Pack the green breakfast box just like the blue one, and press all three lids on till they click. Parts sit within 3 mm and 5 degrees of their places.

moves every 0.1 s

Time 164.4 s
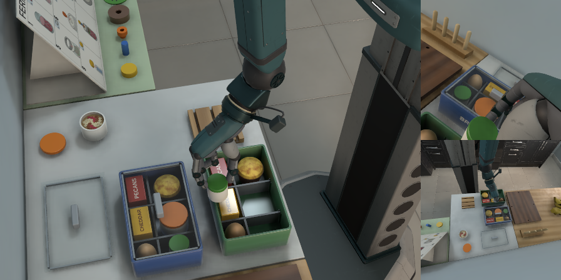C552 R504736414512596473405503470021t517522624i515570625m506545563e519598438

R549500475500487499500
R548500476500487499500
R541502480500488499500t501526493
R532504484500491499500
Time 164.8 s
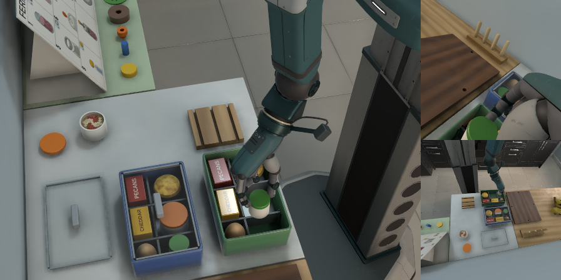C552 R523737405517596477412504453021t517522624i515570625m506545563e529599426

R518503491500495499500
hold
hold
R501499499
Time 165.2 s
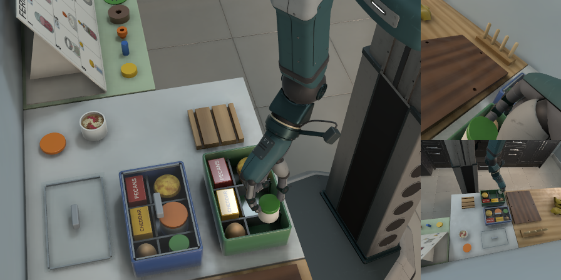C552 R526737403518596477413505451021t517522624i515570625m506545563e532599424

R501501499
R500508498499500501500
R500514498498500501500
R500517499
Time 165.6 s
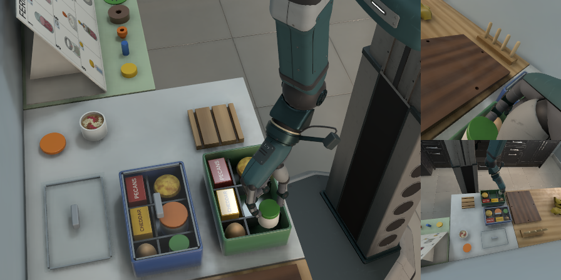C552 R526742403517595476413503450021t517522624i515570625m506545563e532603422

R500518499
R500519500
R500518501t500526492i504474491
R500516501
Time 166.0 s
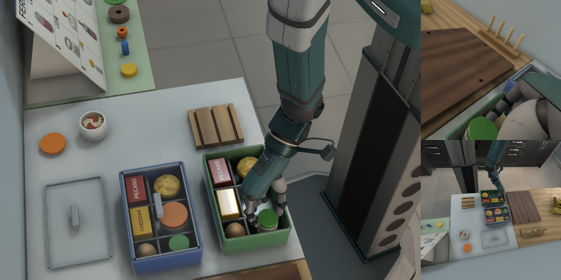C552 R526750402517595476413503450021t516522624i514570625m506545563e531612421

R500515501
R500511500
R500508500
hold
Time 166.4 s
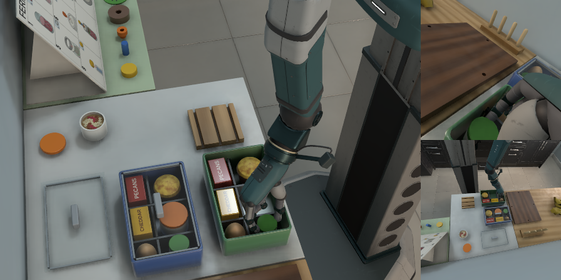C552 R526755402517595475413503450021t515522624i514570625m506545563e530617420

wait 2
Rt501520495i503480494
Rt500507499i501493499
Rt500499500i500501500
Rt500497500i500503500
Rt500497500i500504500
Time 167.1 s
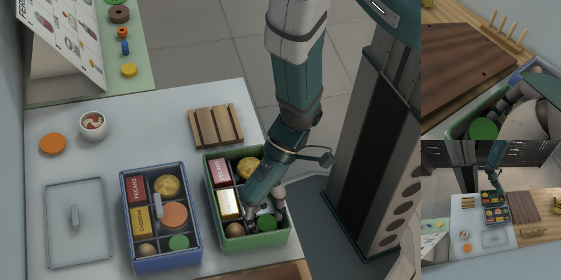C552 R526754402517595475413503450024t515519624i514572625m506545563e530618420

hold
Rt500498500i500501500
hold
Rt500498500
R500495501
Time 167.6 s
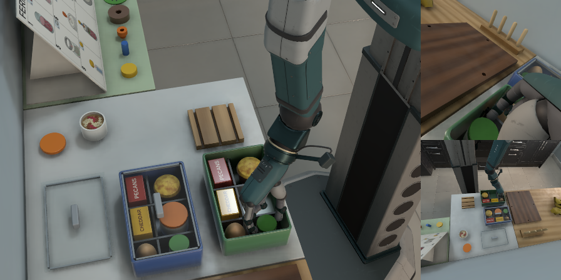C552 R526754402517595475413503450026t515518624i514574625m506545563e530618420

R500489501t501497500
R500485500
R500484500t500501500m500499505
R500489500i501500500m500498507
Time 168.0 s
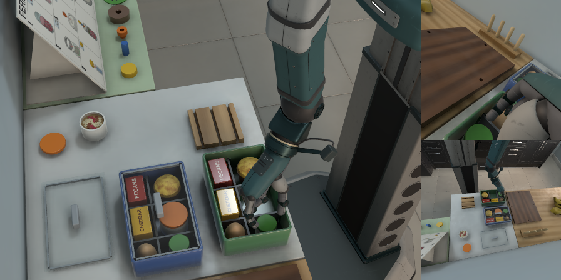C552 R526749403517595475413503450028t515516624i514574625m506544564e531612421

Rt500502500m500499509
hold
Rt500501500m500501504
R498499501t500495500i500507500
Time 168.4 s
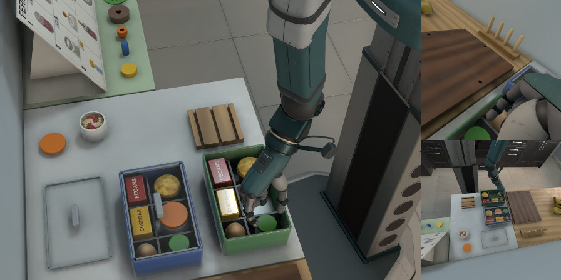C552 R526748402517595475413503450026t515518624i515574625m506543573e531611421

R489494505500502501500t500484500i500517500m500500502
R478489511500505501500t500485500
R467492517501509501500
R458497522501511501500
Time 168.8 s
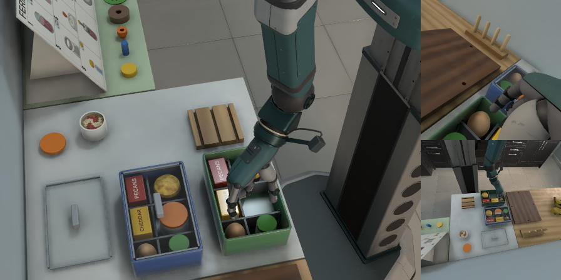C552 R517744407514596475410502457049t515503624i515590625m506543574e526607426

R454499524501511501500
R453500524501511501500
R453500525501510501500
R452500525502510502500
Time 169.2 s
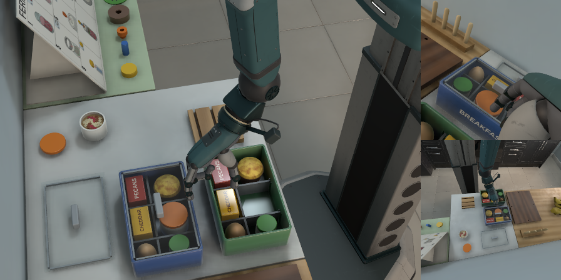C552 R497744417509596474404502473050t515502624i515591625m506543574e515606438

R453499525502508502500
R453499525502507502500
R453500525503506502500
R453500524505503503500
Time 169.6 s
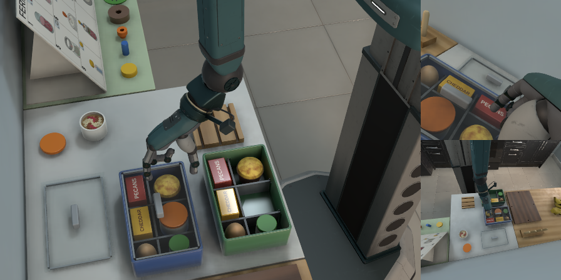C552 R476744427504597477401500484050t515502624i515591625m506543574e508606450

R453499524506500504500
R453499524507498504500
R454500524509495504500
R454500523511493505500
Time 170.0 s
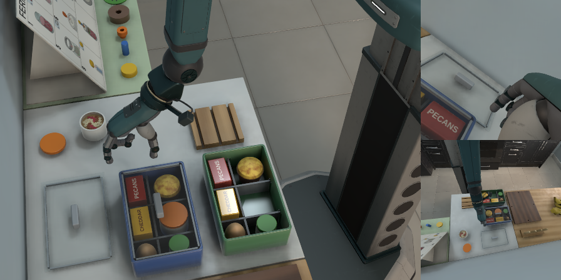C552 R456744437499599488402496481050t515502624i515591625m506543574e504608459

R454499523512491505500
R454499523513489505500
R454499523513489505500
R454500522513489505500
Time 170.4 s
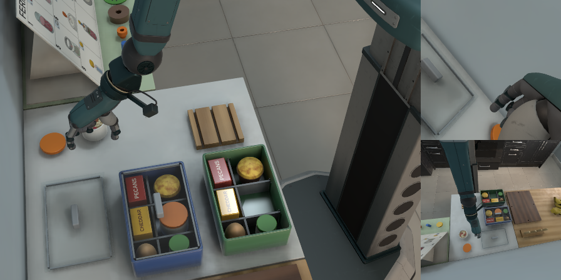C552 R435744447492599507406495465050t515502624i515591625m506543574e501613466

R455500522513488505500
R456502522513488504500
R460511519512490503500
R467521516510491503500
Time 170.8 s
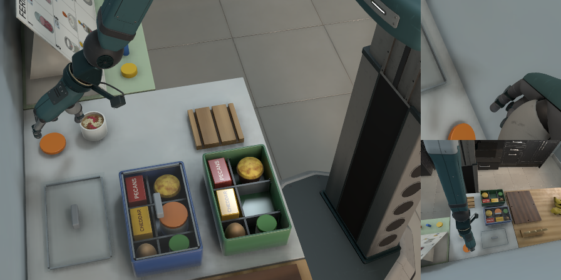C552 R416746457484596524414499449050t515502624i515591625m506543574e498624471

R481528510506495503500
R492528504502498502500
R499517501
R501506500
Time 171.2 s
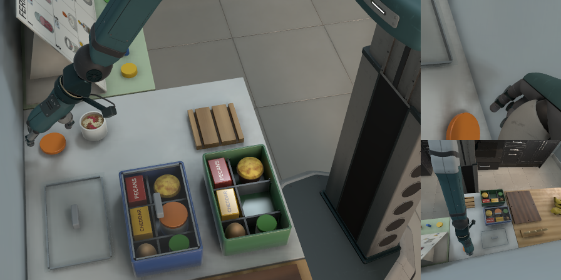C552 R410757460481594529417500444050t515502624i515591625m506543574e499639473

hold
hold
R500500499
hold
R500505500
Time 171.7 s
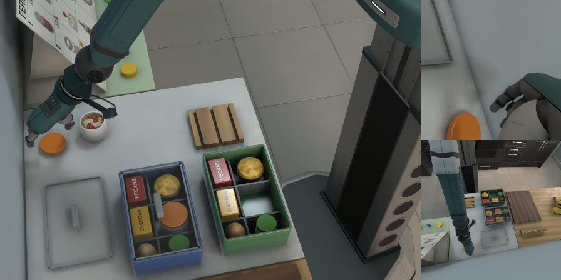C552 R410757460481594528417500444050t515502624i515591625m506543574e499639473

R500514501
R500519502
R501517501
R501510500
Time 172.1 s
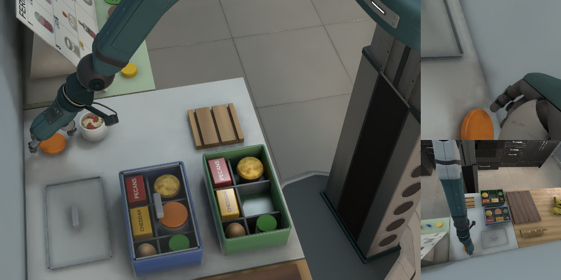C552 R410764460481594528417500445050t515502624i515591625m506543574e500647473

hold
hold
R500500500t500505500i500495500
hold
Rt500505500i500495500
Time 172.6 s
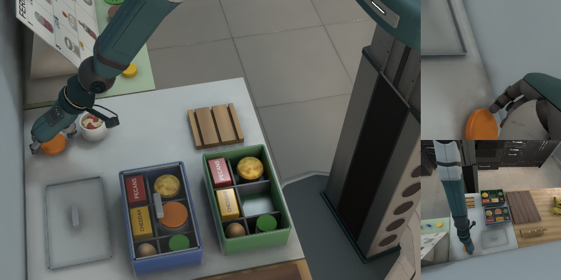C552 R411765460481594528417500445045t515506624i515587625m506543574e500648473

R500500500t500505500i500495500
Rt500505500i500495500
Rt500504500i500495500
Rt500504500i500495500
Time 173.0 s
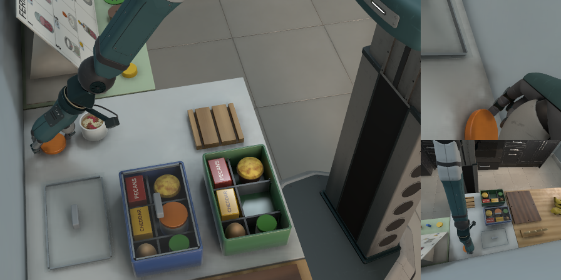C552 R411765460481594528417500445037t515511624i515582625m506543574e500648473

Rt500504500i500499500
Rt501508500i501492500m500500499
Rt501518498i501482497m500500497
R500499500t502526496i503473495
R500492500m500500497
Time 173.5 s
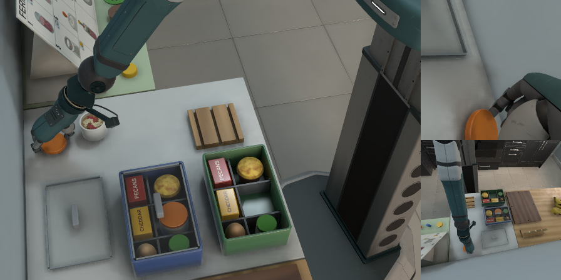C552 R411764460481594528417500445034t515513625i516579625m506543572e500648473

R500482500t502528494i503473494m500500497
R501471501m500500497
R505465502m500500497
R518471508500501500500
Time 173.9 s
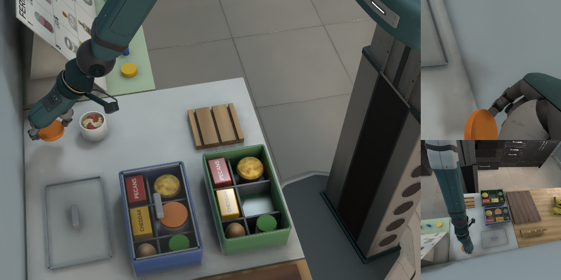C552 R412751461480594528417499445033t515513624i516579625m507544568e498634473

R531482514m500500497
R538491518500502499500
R539498519500502499500m500500497
R532505516500502499500
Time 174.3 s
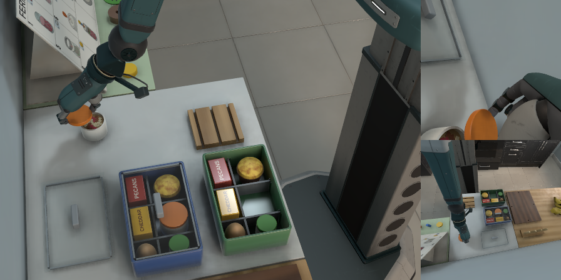C552 R429748468481594529415499447033t515513624i516579625m507544565e498619475

R522509511
R511507506m500501498
hold
hold
hold
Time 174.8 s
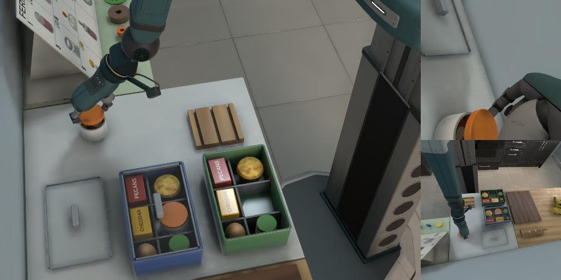C552 R433751470482594529415500448034t515513624i516579625m507545563e498618476

R500504501500501499500
R500508501
R499508501
R500506501
